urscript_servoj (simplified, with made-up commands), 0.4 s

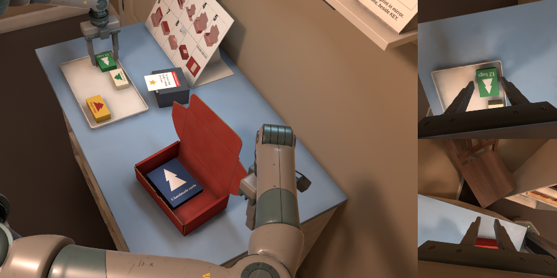R joints 102 54 -105 98 -86 92 -45, 595 -401 963, -9 -13 -99, -100 5 8, 39. L joints 88 43 -116 54 -74 67 -95, 722 491 792, 0 0 -100, 97 -23 0, 78. Torso joints 691. Base. Camera 106 -643 1900, 47 42 -78, 74 -67 8
right: servoj([1.7796, 0.9437, -1.8375, 1.7035, -1.5041, 1.6137, -0.7868])
right: rq_move(176)
left: servoj([1.5290, 0.7476, -2.0195, 0.9500, -1.3001, 1.1662, -1.6529])
left: rq_move(100)
set_torso([0.691])
set_base([0.000, 0.000, 0.0000])

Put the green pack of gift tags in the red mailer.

left: servoj([1.5168, 0.7409, -2.0164, 0.9334, -1.2969, 1.1626, -1.6625])
left: rq_move(156)
set_base([0.000, 0.000, 0.0002])
